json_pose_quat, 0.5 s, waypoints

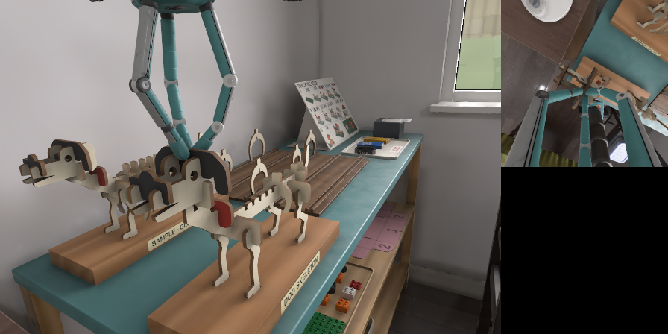R 560 95 257, 0 1 -100, -51 -86 -1, 3, tips 0 -9 200, 6 5 200, -6 5 200. Base. Camera 471 459 342, 6 -95 -29, -100 -4 -5
{"arm": {"position": [0.560, 0.095, 0.257], "rotation": [0.006, -0.964, 0.264, 0.003], "gripper": 0.003, "thumb": [0.000, -0.009, 0.200], "index": [0.006, 0.005, 0.200], "middle": [-0.006, 0.005, 0.200]}, "base": [0.000, 0.000, 0.000]}

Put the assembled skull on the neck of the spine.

{"arm": {"position": [0.559, 0.096, 0.254], "gripper": 0.000, "thumb": [0.000, 0.005, 0.194], "index": [0.004, -0.003, 0.198], "middle": [-0.004, -0.003, 0.198]}}
